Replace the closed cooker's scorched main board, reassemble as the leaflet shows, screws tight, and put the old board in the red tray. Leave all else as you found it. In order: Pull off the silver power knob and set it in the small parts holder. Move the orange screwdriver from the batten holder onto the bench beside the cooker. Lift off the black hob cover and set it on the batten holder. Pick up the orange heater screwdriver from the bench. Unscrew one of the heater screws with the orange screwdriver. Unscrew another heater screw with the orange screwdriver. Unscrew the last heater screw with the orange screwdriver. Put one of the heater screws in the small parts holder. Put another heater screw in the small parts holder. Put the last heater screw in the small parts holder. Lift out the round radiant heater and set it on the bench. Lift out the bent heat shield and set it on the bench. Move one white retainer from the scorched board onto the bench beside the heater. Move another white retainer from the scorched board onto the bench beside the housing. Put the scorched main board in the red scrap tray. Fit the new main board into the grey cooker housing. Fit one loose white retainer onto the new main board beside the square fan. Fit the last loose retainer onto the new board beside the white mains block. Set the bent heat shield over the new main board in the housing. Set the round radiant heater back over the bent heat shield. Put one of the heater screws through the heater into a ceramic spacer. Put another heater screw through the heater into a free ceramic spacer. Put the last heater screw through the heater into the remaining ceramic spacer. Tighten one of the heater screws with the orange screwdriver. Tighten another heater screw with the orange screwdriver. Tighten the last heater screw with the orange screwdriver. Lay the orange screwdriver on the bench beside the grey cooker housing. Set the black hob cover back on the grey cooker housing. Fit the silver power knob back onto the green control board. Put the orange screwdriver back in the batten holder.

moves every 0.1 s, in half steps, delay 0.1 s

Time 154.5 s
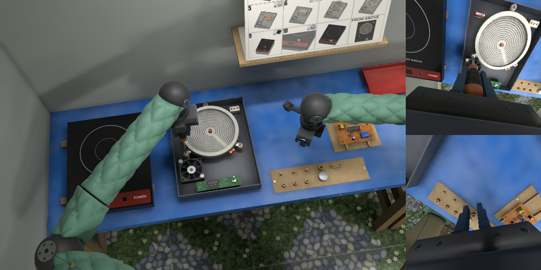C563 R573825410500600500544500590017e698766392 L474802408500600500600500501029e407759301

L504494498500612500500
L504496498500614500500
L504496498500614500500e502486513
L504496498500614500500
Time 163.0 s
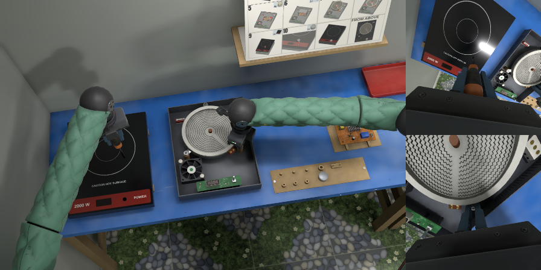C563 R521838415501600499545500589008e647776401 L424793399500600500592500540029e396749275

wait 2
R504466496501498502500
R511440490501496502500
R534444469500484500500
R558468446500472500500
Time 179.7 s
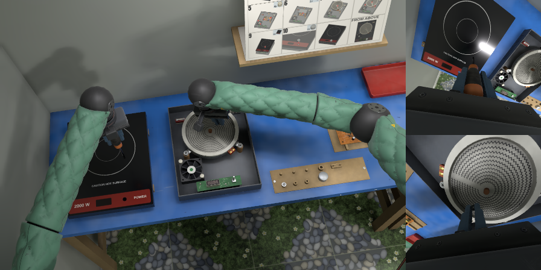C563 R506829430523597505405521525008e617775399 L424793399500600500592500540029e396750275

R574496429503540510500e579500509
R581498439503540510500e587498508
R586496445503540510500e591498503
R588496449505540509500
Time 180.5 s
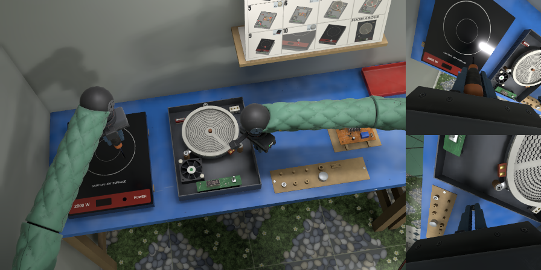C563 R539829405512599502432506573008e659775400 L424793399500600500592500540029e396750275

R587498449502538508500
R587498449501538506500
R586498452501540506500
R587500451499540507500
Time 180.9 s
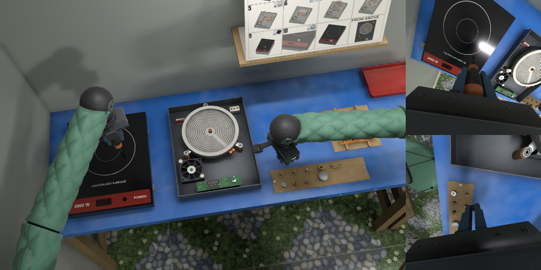C563 R557829395507600502454502589008e679779394 L424793399500600500592500540029e396750275

R584502453499536507500
R571516459499530507500
R552534469500524504500
R531546482499514503500
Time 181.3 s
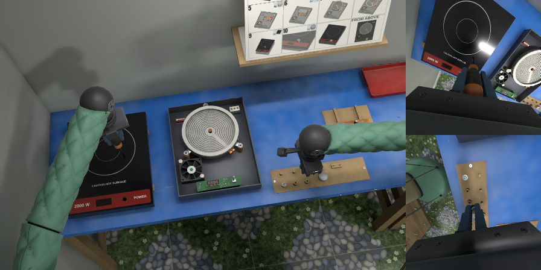C563 R573831386501600501479500598008e698782384 L424793399500600500592500540029e396750275

R514546493
R504530498
R501512497
hold
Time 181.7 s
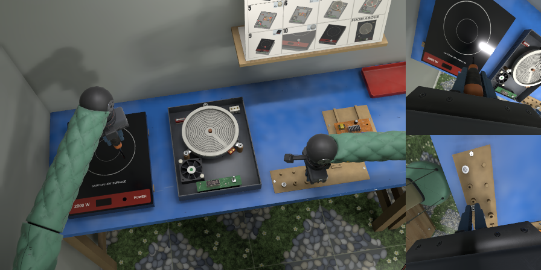C563 R577840384500600500485500599008e703785380 L424793399500600500592500540029e396750275

hold
R504510498
R502524499
R502526499
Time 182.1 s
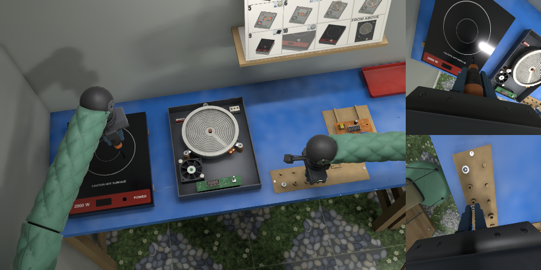C563 R577841383500600500485500599008e703785379 L424793399500600500592500540029e396750276

R500516500
R502508499
hold
hold
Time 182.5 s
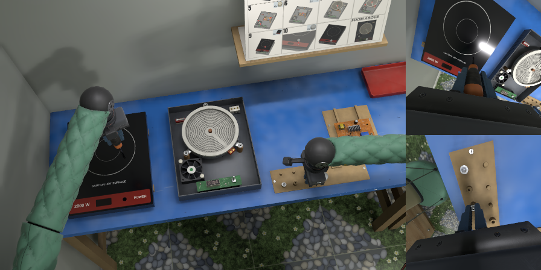C563 R577845384500600500485500599008e703787379 L424793399500600500592500540029e396750276

hold
R502504499
R502510499
hold
R501500497500500500506
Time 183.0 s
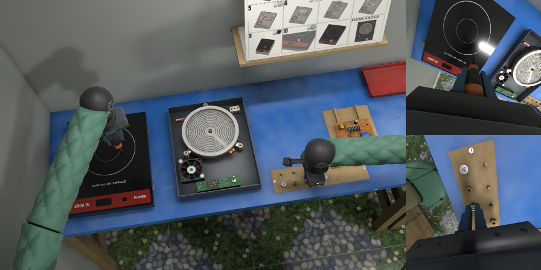C563 R577846384500600500485500599008e703788378 L424793399500600500592500540029e396750275

hold
hold
hold
R502492499
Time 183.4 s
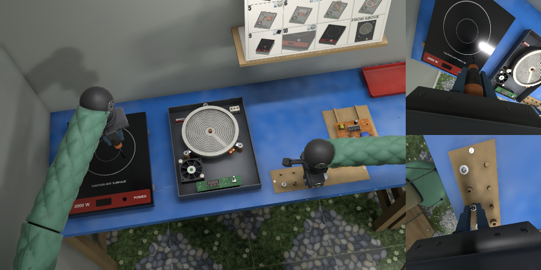C563 R577847383501600500485500599014e703788378 L424793399500600500592500540029e396750275

R502466499
R496438500
R482426505500498500500
R463434507500494500500
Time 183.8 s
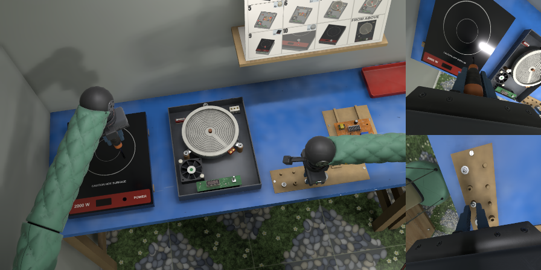C563 R576841384500600500485500599014e702786380 L424793399500600500592500540029e396750275

R439454513500490500500
R418470519500486500500
R404484522500482500500
R394492525500480500500
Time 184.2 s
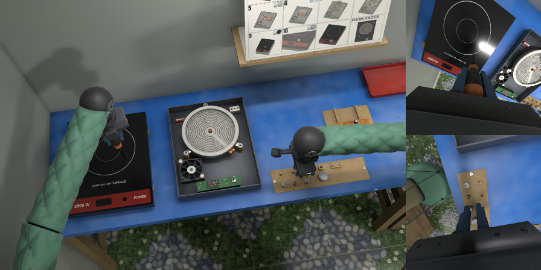C563 R564831386501600500478500598014e690784387 L424793399500600500592500540029e396750275

R393496523501482502500
R391496524501482502500
R391496524501480502500
R394494525501480502500
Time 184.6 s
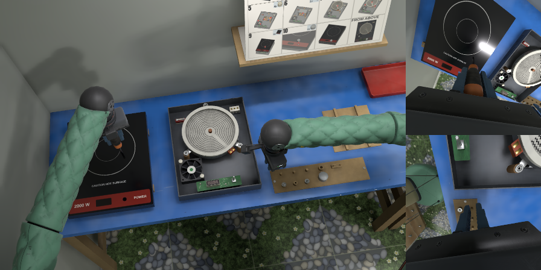C563 R541830392501600500465500594014e667784394 L424793399500600500592500540029e396750276

R394494525501482502500
R392496526501482502500
R391496524501480502500e382492506
R389496525503480501500e379490501
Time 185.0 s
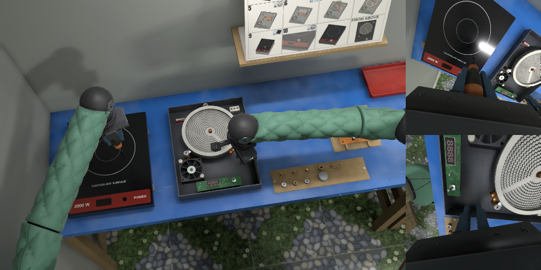C563 R518830397500600500453501588014e644782398 L424793399500600500592500540029e396750276

R389494525503480501500
R392494526501482502500
R394494525501482502500
R398494525501482502500
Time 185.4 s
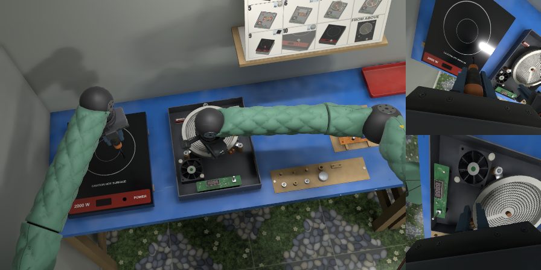C563 R494829403501600500440501580014e621778398 L424793399500600500592500540029e396750276

R415496518501484502500
R437496514501488502500
R469496509
hold
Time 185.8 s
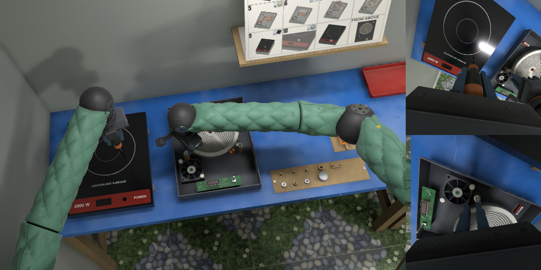C563 R476829407501600500432501573014e602773396 L424793399500600500592500540029e396750276

hold
hold
R502518499
R502538499e480524483
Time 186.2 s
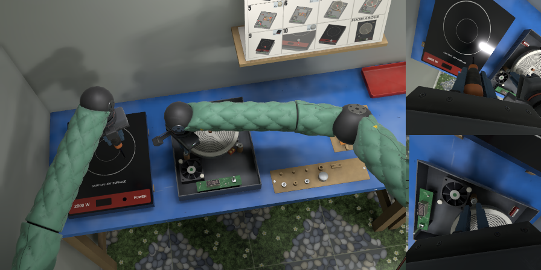C563 R474829408500600500431500573014e601773395 L424793399500600500592500540029e396750276

R502542499e482526482
R502528499e481518485
R502514499
hold
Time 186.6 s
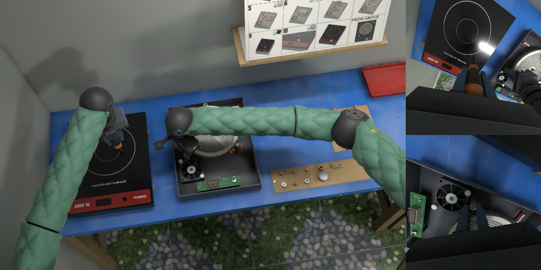C563 R474837408500600500431500573014e601777393 L424793399500600500592500540029e396750276

hold
R504496498500500500495
hold
hold
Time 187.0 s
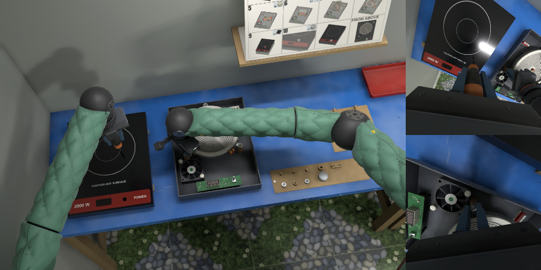C563 R474838408500600500431500573014e601777393 L424793399500600500592500540029e396750276

R502496499500500500497
R501496497500500500497
hold
hold
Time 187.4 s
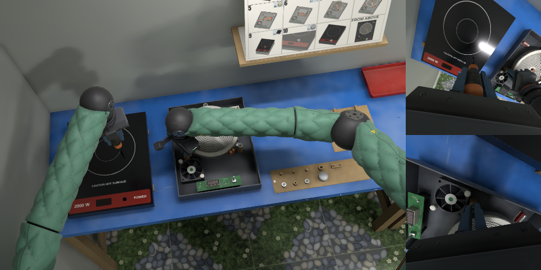C563 R474838408500600500431500573008e600777393 L424793399500600500592500540029e396750276

hold
R505466497
R513440495500502500500
R543444487500508500500
R576470477500514500500
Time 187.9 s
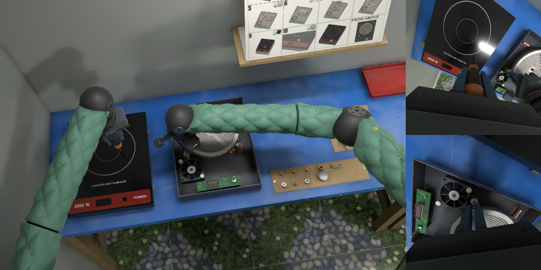C563 R476830407500600500432500573008e602775395 L424793399500600500592500540029e396749276

R600488472500518500500
R608496470500520500500e589530507
R608500470500520500500e590532501
R610500469499520498500e593530498
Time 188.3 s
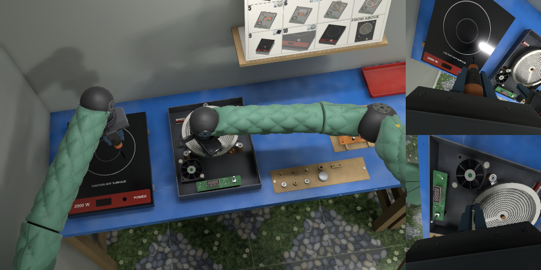C563 R496828402500600501442499582008e620777398 L424793399500600500592500540029e396750276

R610498469499520498500
R611498466497520499500
R607500468498520501500
R610498469499522498500
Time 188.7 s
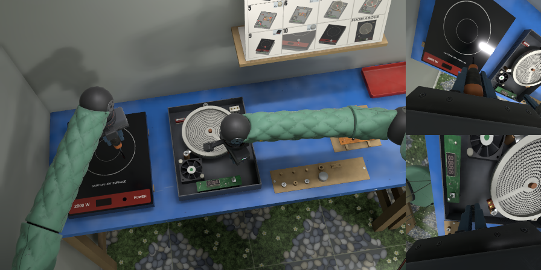C563 R518828396500600500455500589008e642782398 L424793399500600500592500540029e396750275

R612500468499522498500
R610498469499520498500
R610498469500520500500
R612498468500520500500
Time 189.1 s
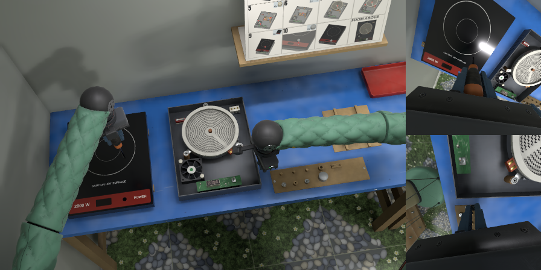C563 R540828390500600501468499595008e663784395 L424793399500600500592500540029e396750275

R608502470499520498500
R599508470499518498500
R580522477500514500500
R554538484498510501500
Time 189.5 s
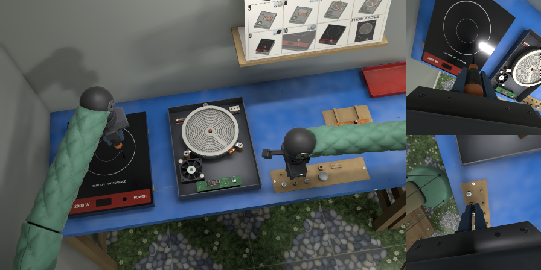C563 R562829384500600501482499598008e685785389 L424793399500600500592500540029e396750275

R531550491
R513548495499502498500
R505530497
hold
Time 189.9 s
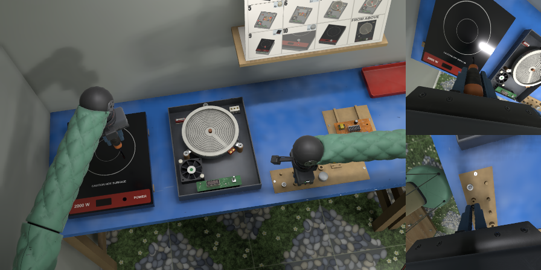C563 R567839382501600500485500599008e693788384 L424793399500600500592500540029e396750275

R502498499
hold
R504500498
R504512498
R504524500
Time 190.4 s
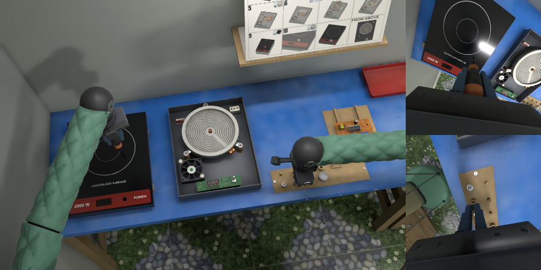C563 R567840382501600500485500599008e693788383 L424793399500600500592500540029e396750276

R502524499
R502516499
R502506499
hold
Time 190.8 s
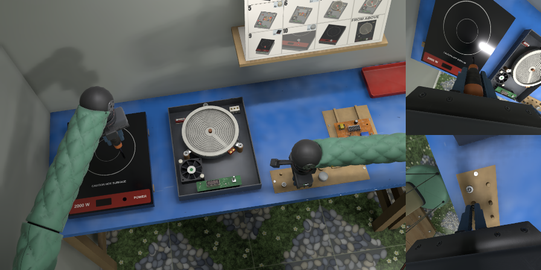C563 R567845382501600500485500599008e693790382 L424793399500600500592500540029e396750276

R504498498
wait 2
R502506499
R502512499
hold
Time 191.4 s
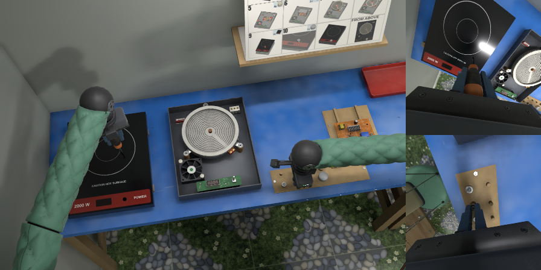C563 R567846382501600500485500599008e693790382 L424793399500600500592500540029e396750275

R502500499501500502506
hold
R504498498500500500500
hold
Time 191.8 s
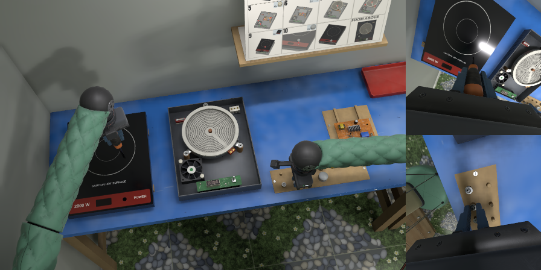C563 R567847382500600500485500599014e694790381 L424793399500600500592500540029e396750276

R501494497
R499468498
R498440501
R490428507500496500500
R477434512500492500530
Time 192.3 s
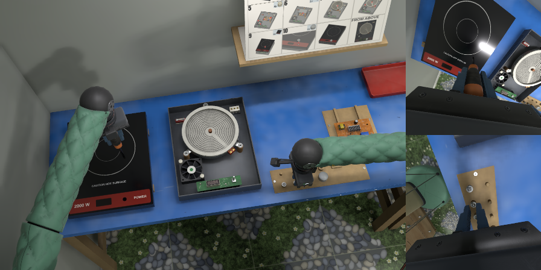C563 R567841382500600500485500599014e693788383 L424793399500600500592500540029e396750275

R458446519500486500500
R440460528500480500500
R427476537500474500500
R414486543500470500500
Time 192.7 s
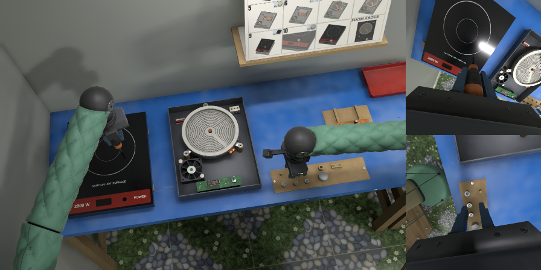C563 R559830387500600500476500597037e684784389 L424793399500600500592500540029e396750275

R411492545500470500500
R408492544501468502500
R409492546501468502500e402492523
R409492546501470502500
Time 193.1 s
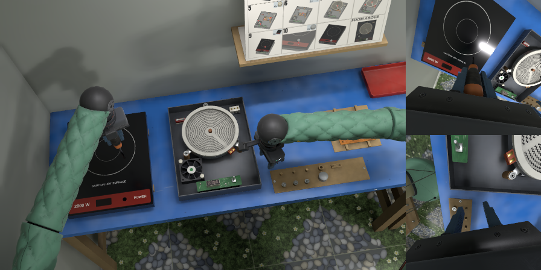C563 R540828396501600500455500589044e665781396 L424793399500600500592500540029e396750276

R408494544501470502500
R413492544501470502500
R429494536501476502500
R450494525503482501500
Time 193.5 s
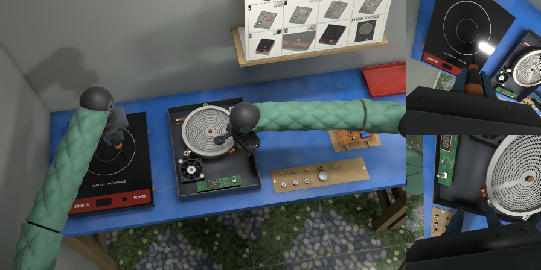C563 R520827406500600500436501577044e646778400 L424793399500600500592500540029e396750275

R475496513503490501500
hold
hold
hold
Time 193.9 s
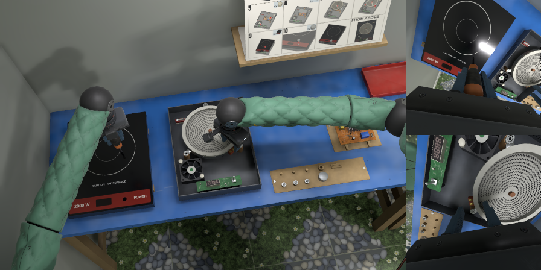C563 R513827410500600500430500571044e639775401 L424793399500600500592500540029e396750276

R502522499
R502544499
R502550499
R502534499
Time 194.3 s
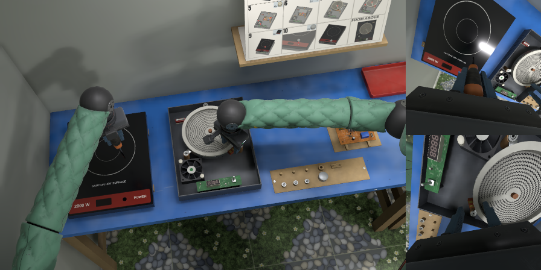C563 R513832409500600501430500571044e639777400 L424793399500600500592500540029e396750275

R504518498
hold
hold
R502498499500502500460
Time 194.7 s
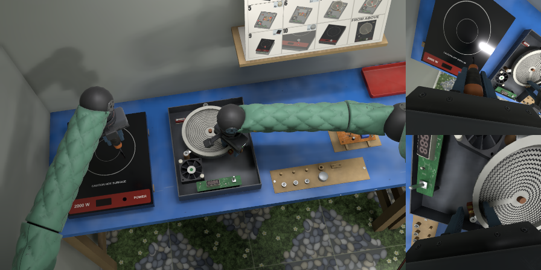C563 R513837410500600501430499571044e639779399 L424793399500600500592500540029e396750275

R502498499500502500460
R502498499500500500460
R504498498500500500472
hold
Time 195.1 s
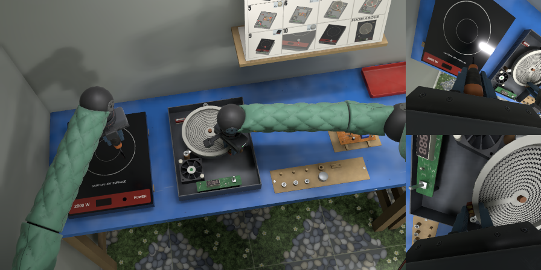C563 R513837410500600501431499572025e639779399 L424793399500600500592500540029e396750276

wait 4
R502494499501500502500
R502488499
R502480499504500503500
R504466500
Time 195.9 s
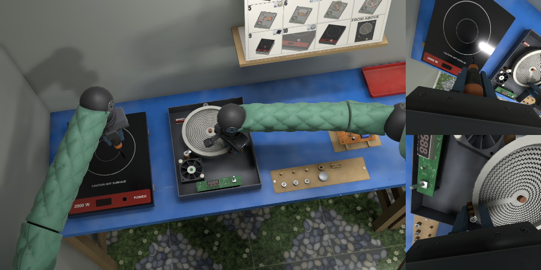C563 R513836410500600500431500572025e640779399 L424793399500600500592500540029e396750275

R513458503
R541464515
R571480525e558498500
R596492534
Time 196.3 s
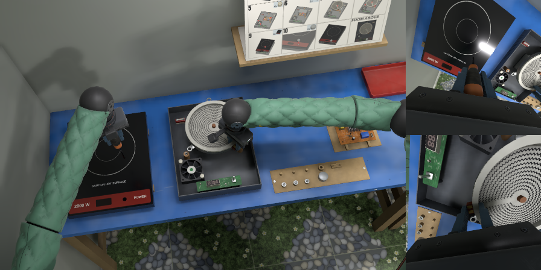C563 R518830412500600502430499572025e643776401 L424793399500600500592500540029e396750275

R607496538
R608494540
R607494538
R607494538
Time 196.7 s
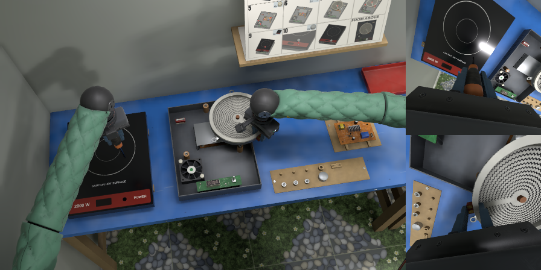C563 R540830420499600501430499572025e663775400 L424793399500600500592500540029e396750275

R608496540
R610496541
R604498537
R585508531
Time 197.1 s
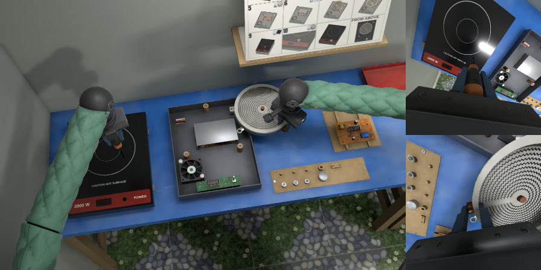C563 R562830428499600501430499572025e683771396 L424793399500600500592500540029e396750275

R563520522
R540528513
R524532508
R513534504
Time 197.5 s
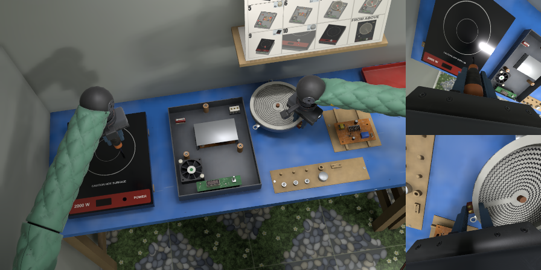C563 R574835433499600501431499572025e694770392 L424793399500600500592500540029e396750275

R508534503504500503500
R506520499
hold
R502494499
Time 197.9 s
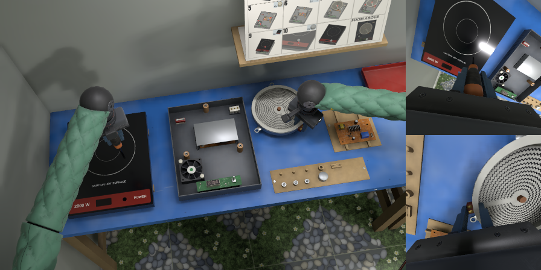C563 R576842433500600502431499572025e695773390 L424793399500600500592500540029e396750275

R500494500502500504500
hold
R502496499
R501506497
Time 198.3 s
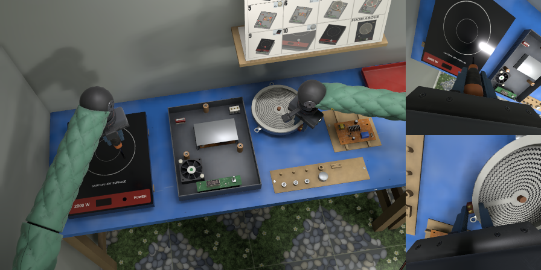C563 R576842433499600502431498572025e695773390 L424793399500600500592500540029e396750275

R501516497
R502520499501500502500
R502518499
R500512500500500500500
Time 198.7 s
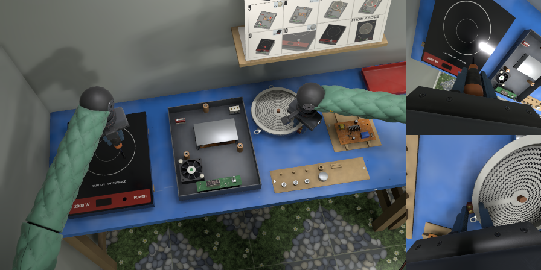C563 R576846433499600501431499572025e695774390 L424793399500600500592500540029e396750275

R502508499500500500500
R502502499
hold
hold
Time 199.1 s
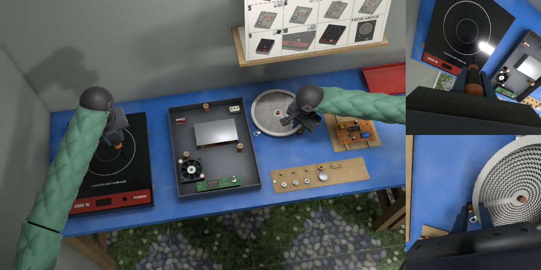C563 R575849433500600500431499572025e694775390 L424793399500600500592500540029e396750275

R502496499500500500500
hold
R502498499497500499519
hold
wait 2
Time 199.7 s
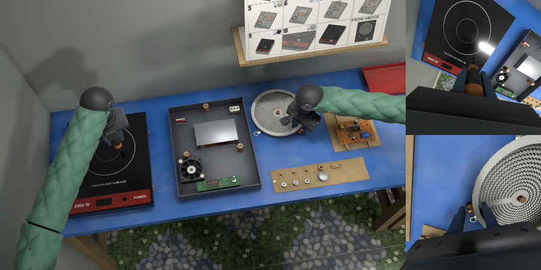C563 R575849433500600499431500572044e693775390 L424793399500600500592500540029e396750275

R501482497
R499452498
R489432496502504499540
R473432491500508500540
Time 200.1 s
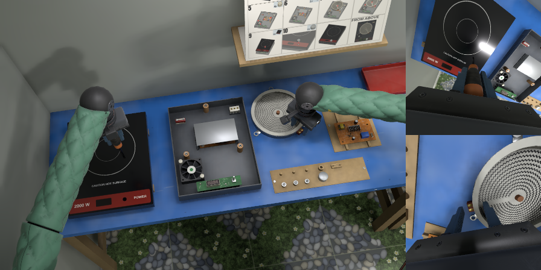C563 R575845433500600499431501572044e694774391 L424793399500600500592500540029e396750275

R450452485500512500540
R425470484500518500535
R405486481500522500500
R396494476500524500500
